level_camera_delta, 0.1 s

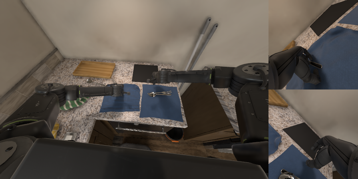R 146 519 447, -1 100 9, 0 -9 100, 33, tips 12 16 104, 18 62 105, 3 62 105, -11 63 102, -23 64 92. L -100 624 419, 0 100 4, -2 4 -100, 20, tips 14 -16 90, 14 -62 91, 5 -36 62, -9 -34 55, -18 -33 50. Base. Head 6 54. Camera 1541, 0 81 58, 100 0 0

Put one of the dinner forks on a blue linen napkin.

R500500500500500500501t500500500i500500500m500500500r500500500l500500500 L500500500500500500502t500501500i499499500m500500500r500500500l500500499 B500500500
